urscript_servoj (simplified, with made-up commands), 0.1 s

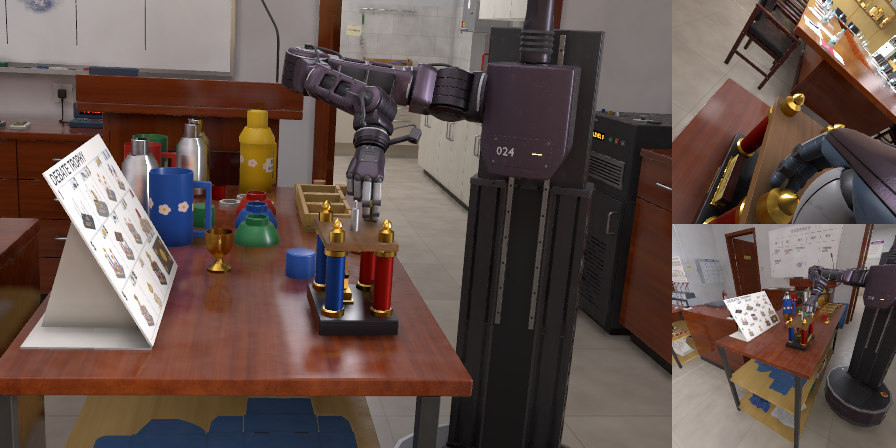R joints 114 72 -121 134 59 -57 59, 426 -208 929, -1 -1 -100, 97 24 -1, 26, tips 10 19 104, 21 58 105, 5 57 104, -8 33 50, -18 33 45. Torso joints 611. Base. Camera 1763 228 1245, -91 -34 -23, -36 93 5
servoj([1.9964, 1.2506, -2.1155, 2.3409, 1.0259, -0.9943, 1.0221])
rq_move(172)
set_thumb([0.010, 0.019, 0.104])
set_index([0.021, 0.058, 0.105])
set_middle([0.005, 0.057, 0.104])
set_ring([-0.008, 0.033, 0.050])
set_little([-0.018, 0.033, 0.045])
set_torso([0.611])
set_base([0.000, 0.000, 0.0000])

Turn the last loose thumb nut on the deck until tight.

servoj([2.0143, 1.2960, -2.1349, 2.2118, 1.3959, -0.7787, 0.3100])
rq_move(169)
set_thumb([0.011, 0.019, 0.104])
set_middle([0.005, 0.058, 0.104])
set_ring([-0.008, 0.033, 0.051])
set_little([-0.018, 0.033, 0.047])
set_base([0.000, 0.000, -0.0001])
